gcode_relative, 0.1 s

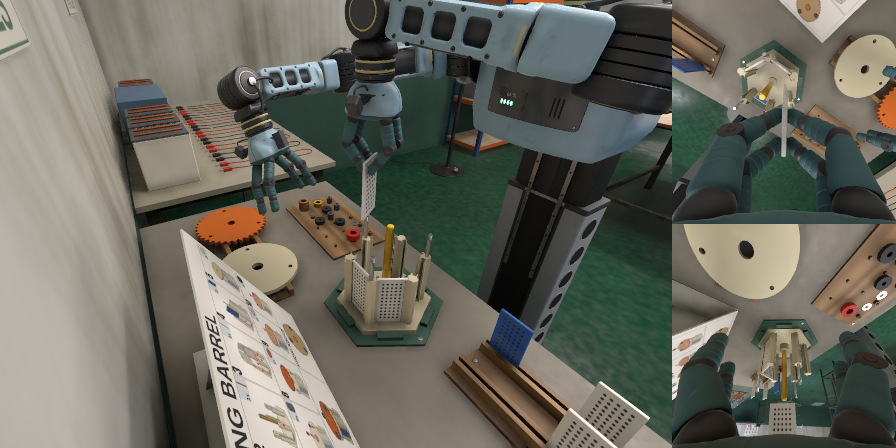R 566 -206 207, -20 37 -91, -87 -49 0, 112, tips 19 -66 131, 19 66 131, -19 66 131, -19 -66 131. L 472 -44 312, -1 1 -100, 55 -84 -2, 0, tips 19 8 130, 19 -7 130, -19 -7 131, -19 7 131. Base. Camera 801 396 538, -42 -73 -54, -86 51 -1

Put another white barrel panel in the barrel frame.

T2 G91 G1 X0.5 Y-1.4 Z-18.8
